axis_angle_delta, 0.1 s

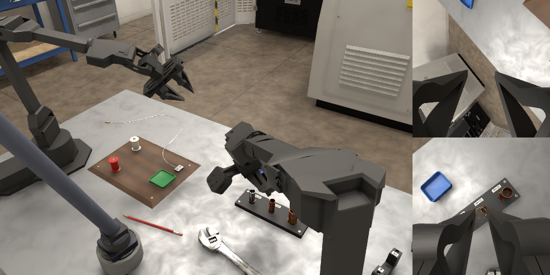R 333 -171 98, 39 -15 -91, -43 -90 -4, 16. L 396 188 205, 64 -31 -70, -43 61 -66, 40. Camera -173 -497 679, 55 59 -58, 71 -71 -5

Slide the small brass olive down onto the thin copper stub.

right position: 0.1 0.0 -0.2; rotation: 0.29 -0.74 -0.61 0.4; gripper: 1.2
left rotation: 0.99 0.11 0.07 0.1
